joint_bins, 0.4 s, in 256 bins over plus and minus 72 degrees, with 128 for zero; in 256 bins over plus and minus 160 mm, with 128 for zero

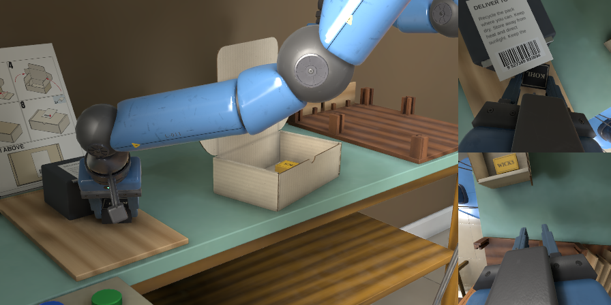R joints 12 31 74 15 -108 -100, 600 -265 172, -2 26 -97, 100 5 0, 30. L joints 27 25 52 38 -68 -82, 614 342 37, 43 -41 -80, -69 -72 0, 50. Torso joints 713. Base. Camera -181 964 466, 62 -72 -32, -76 -65 0

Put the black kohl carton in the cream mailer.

128 128 128 128 128 128 82 133 110 166 125 111 137 130 128 128 128 128
